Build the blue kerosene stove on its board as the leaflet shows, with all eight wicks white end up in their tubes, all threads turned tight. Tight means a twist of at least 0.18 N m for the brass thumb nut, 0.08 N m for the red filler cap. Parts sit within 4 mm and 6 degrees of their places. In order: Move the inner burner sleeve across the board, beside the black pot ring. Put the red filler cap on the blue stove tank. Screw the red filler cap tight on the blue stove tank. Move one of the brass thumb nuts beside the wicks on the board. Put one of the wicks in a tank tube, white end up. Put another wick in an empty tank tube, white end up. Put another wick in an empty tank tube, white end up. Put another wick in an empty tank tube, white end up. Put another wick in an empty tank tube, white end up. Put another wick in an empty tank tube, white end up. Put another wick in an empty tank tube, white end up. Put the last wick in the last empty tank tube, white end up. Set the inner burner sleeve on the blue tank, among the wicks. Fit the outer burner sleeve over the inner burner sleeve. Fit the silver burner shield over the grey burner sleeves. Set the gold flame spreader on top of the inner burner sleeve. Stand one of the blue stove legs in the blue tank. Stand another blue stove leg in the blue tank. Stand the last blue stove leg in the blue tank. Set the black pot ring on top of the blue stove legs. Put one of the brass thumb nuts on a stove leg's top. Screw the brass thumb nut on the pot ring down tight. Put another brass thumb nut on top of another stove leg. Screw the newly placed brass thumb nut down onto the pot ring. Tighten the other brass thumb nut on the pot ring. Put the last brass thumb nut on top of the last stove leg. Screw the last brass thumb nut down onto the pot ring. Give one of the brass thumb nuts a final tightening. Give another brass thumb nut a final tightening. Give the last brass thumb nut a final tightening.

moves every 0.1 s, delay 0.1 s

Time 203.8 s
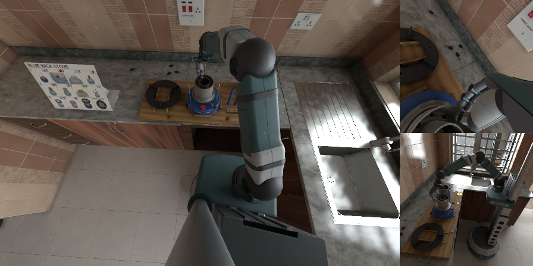C568 R500654407507596474476527593009t515534624i524558625m506559625e528558317 E512567

R501491500
R502481499t501499500
R505471497500501500500
R508465495
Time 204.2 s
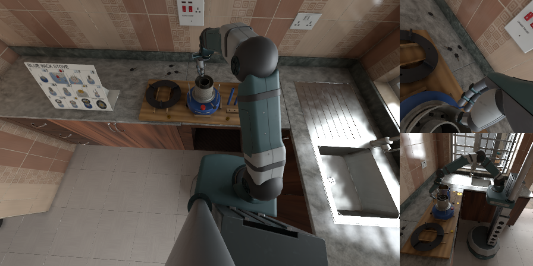C568 R501647406506596474476527593011t515534624i524559625m506560625e529555314 E512567

R508469494500501500500
R506478496
R503489498
hold
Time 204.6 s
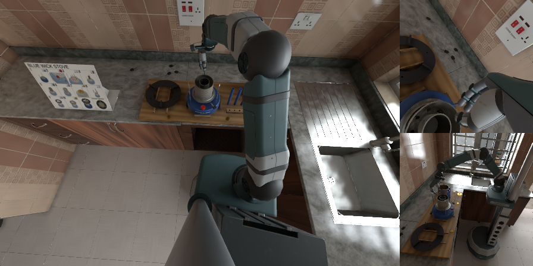C568 R503637405506596474477527594011t515533624i524559625m506560625e531551311 E512567

hold
hold
R509503502t500497500i500504500m500504500
R519506505500500499500
R531510508500500498500
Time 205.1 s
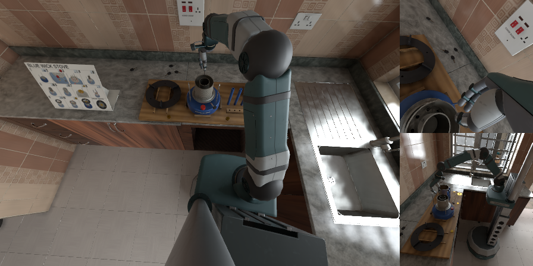C568 R505637405507596474477527594012t515533624i524560625m506560625e531551311 E512567

R539513511500499497500
R544515512500499497500
R547516512500499497500
R548516513500499496500
